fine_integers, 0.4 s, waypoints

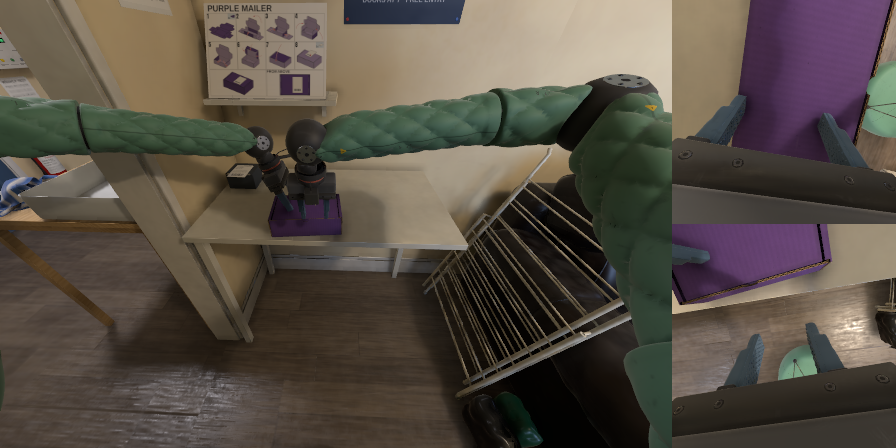R 637 88 143, 21 2 -98, 8 -100 0, 50. L 795 192 85, 4 -34 -94, -100 -7 -2, 85. Base. Camera 147 7 495, 78 4 -62, 5 -100 0
63685,8753,14329,-31124,-1226,-3331,4966,79526,19246,8532,21113,-19678,3939,8468,0,0,0

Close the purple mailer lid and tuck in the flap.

63963,8654,14211,-31147,-1221,-3220,3466,79631,19351,9239,21091,-19613,3741,8486,0,0,0
